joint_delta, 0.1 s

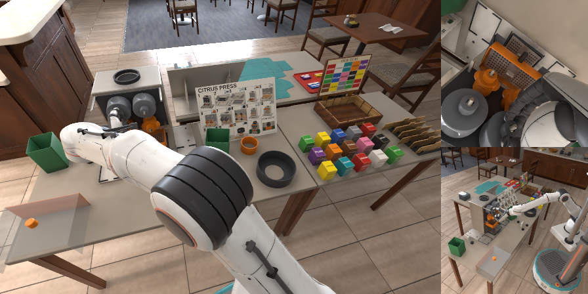R joints -74 40 75 -73 40 -105, 461 754 321, 83 56 1, -1 4 -100, 23, tips 22 43 176, 34 86 178, 9 87 178, -14 61 79, -31 59 72. Torso joints 501. Base. Camera 15 186 827, 63 23 -74, 34 -94 0

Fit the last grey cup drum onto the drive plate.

R500501498498499501502t500498500i500501500m500502500r500500500l501500500 B500500500
